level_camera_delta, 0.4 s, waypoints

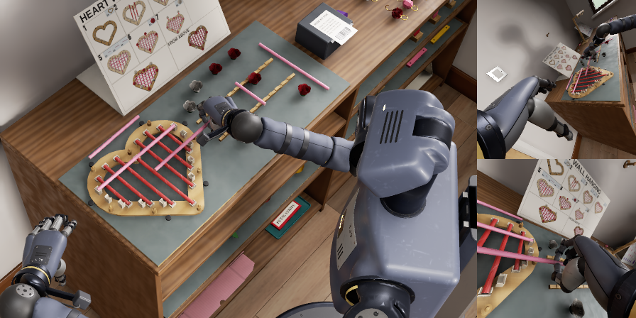R 8 1565 1153, -15 97 21, -44 -25 86, 0, tips 15 39 106, 21 55 108, 7 44 67, -10 42 59, -21 41 54. L -271 1373 685, 8 91 40, -8 40 -91, 96, tips 15 12 123, 21 -106 124, 4 -106 125, -13 -107 122, -28 -104 102. Camera 1621, 5 83 56, 100 -5 0

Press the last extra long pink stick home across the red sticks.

R425500446506468501501t506514492i500487492m500500499r500500500l500500501 L500500500
